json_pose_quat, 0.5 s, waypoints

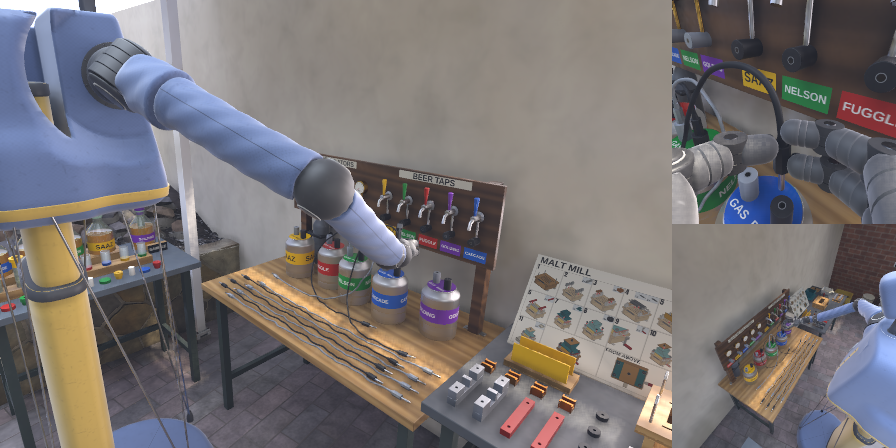R 879 -402 309, 72 65 -23, 66 -75 -3, 4, tips 0 -16 160, 15 7 161, -15 14 161. Base. Camera -209 -1355 845, 61 73 -31, 77 -63 2
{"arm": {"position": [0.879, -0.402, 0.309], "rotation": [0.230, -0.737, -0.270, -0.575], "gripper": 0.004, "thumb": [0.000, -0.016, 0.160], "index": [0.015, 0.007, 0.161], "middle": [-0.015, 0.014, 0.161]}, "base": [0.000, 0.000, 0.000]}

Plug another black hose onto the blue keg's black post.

{"arm": {"position": [0.881, -0.401, 0.307], "rotation": [0.230, -0.736, -0.269, -0.577], "gripper": 0.000, "thumb": [0.000, 0.004, 0.147], "index": [0.015, -0.011, 0.151], "middle": [-0.015, -0.002, 0.152]}}
